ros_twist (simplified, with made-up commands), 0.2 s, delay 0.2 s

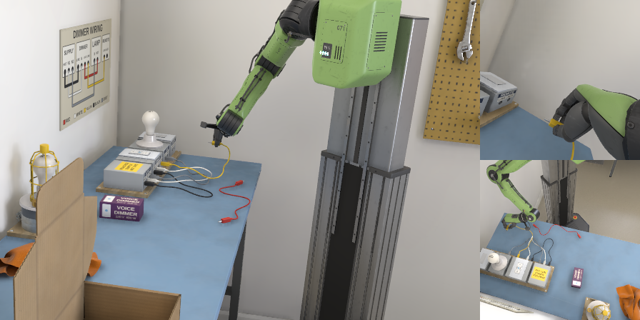R 28 -524 103, -22 -45 -86, -65 -59 48, 6, tips 14 35 124, 23 56 126, 6 57 125, -10 43 56. Base. Camera 1500 1007 701, -69 -66 -30, -71 70 9

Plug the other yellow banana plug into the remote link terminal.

twist: {linear: {x: 0.000, y: -0.085, z: -0.012}, angular: {x: -0.11, y: 0.17, z: -0.08}}
gripper: {position: 0.000}
thumb: {thumb_x: 0.000, thumb_y: 0.000, thumb_z: 0.000}
index: {index_x: 0.000, index_y: 0.000, index_z: 0.000}
middle: {middle_x: 0.000, middle_y: 0.000, middle_z: 0.000}
ring: {ring_x: 0.000, ring_y: 0.000, ring_z: 0.000}
cmd_vel: {linear: {x: 0.000, y: 0.000}, angular: {z: 0.00}}
